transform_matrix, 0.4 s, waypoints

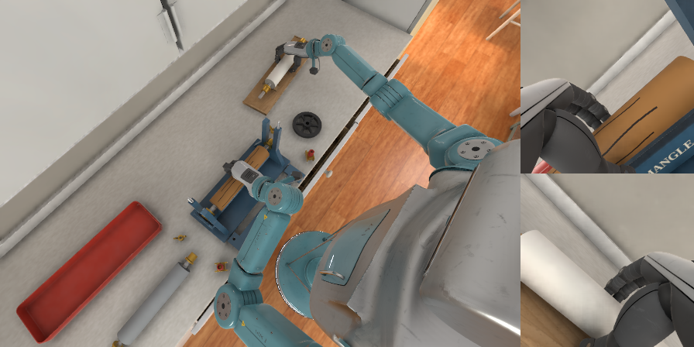R 673 -494 35, 29 3 -96, 95 9 29, 52, tips 15 13 124, 21 80 125, 4 81 125. L 487 9 102, 29 0 -96, -96 0 -29, 52, tips 15 -12 125, 21 -80 125, 5 -79 126. Base. Camera 289 176 801, 21 -29 -93, -79 -61 1
right matrix: -0.095 0.952 0.291 0.673 0.995 0.090 0.030 -0.494 0.003 0.292 -0.956 0.035; gripper: 0.052; thumb: 0.015 0.013 0.124; index: 0.021 0.080 0.125; middle: 0.004 0.081 0.125
left matrix: -0.004 -0.956 0.292 0.487 -1.000 0.004 -0.002 0.009 0.001 -0.292 -0.956 0.102; gripper: 0.052; thumb: 0.015 -0.012 0.125; index: 0.021 -0.080 0.125; middle: 0.005 -0.079 0.126
base: 0.000 0.000 0.000

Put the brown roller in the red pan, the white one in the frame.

right matrix: -0.095 0.952 0.291 0.673 0.995 0.090 0.029 -0.494 0.002 0.292 -0.956 0.034; gripper: 0.029; thumb: 0.016 0.021 0.123; index: 0.021 0.072 0.125; middle: 0.004 0.076 0.125
left matrix: -0.004 -0.956 0.292 0.487 -1.000 0.004 -0.002 0.009 0.001 -0.292 -0.956 0.101; gripper: 0.043; thumb: 0.015 -0.015 0.124; index: 0.021 -0.075 0.125; middle: 0.005 -0.075 0.126
